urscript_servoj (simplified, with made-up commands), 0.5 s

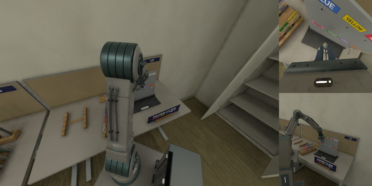R joints 82 16 1 115 22 30 -88, 180 -496 271, 24 -32 -92, -22 -94 27, 14. Torso joints 610. Base. Head -69 43. Camera -47 72 787, 26 -69 -68, -94 -35 0
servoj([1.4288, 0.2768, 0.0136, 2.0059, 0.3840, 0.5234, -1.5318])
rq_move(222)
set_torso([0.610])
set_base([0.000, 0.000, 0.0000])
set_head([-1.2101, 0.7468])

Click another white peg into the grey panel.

servoj([1.6889, 0.4310, 0.0353, 1.7723, 0.6944, 0.6737, -1.6342])
rq_move(243)
set_base([0.000, 0.000, -0.0003])
set_head([-1.2072, 0.7468])
